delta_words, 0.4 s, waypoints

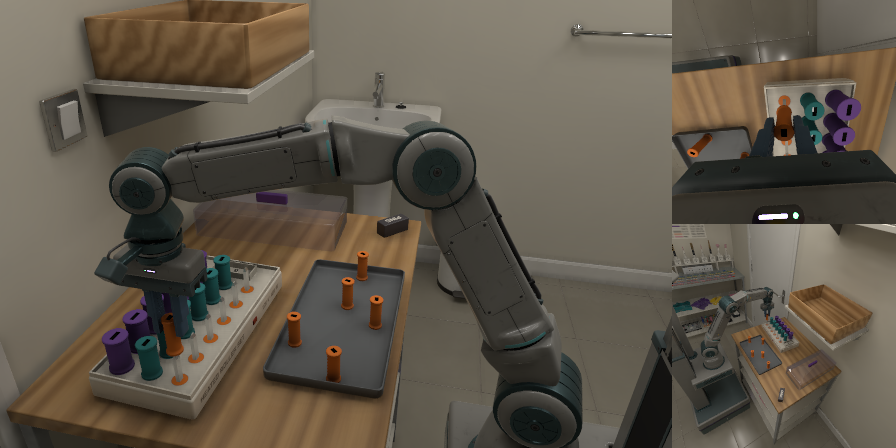R -233 478 595, 0 100 0, -97 0 23, 24. Base. Camera 1450, 0 46 89, 100 -1 0

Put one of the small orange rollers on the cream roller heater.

R down 6 away 1 cw 1 close 6
